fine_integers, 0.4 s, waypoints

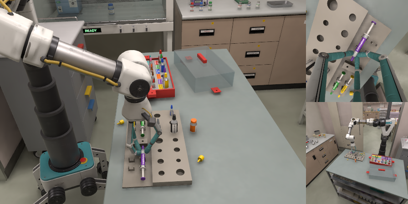R 294 -600 32, 0 0 -100, -95 31 0, 7, tips 0 -18 199, 5 4 199, -5 3 199. Base. Camera 151 -1183 629, 26 78 -57, 94 -34 -4
29416,-59965,3165,-18463,25418,14,699,0,-1770,19877,526,353,19867,-470,312,19869,0,0,0

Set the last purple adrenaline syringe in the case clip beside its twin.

29827,-58162,11382,-18464,25411,13,0,0,-1031,19655,-484,-250,19462,537,-292,19466,-7,-6,1
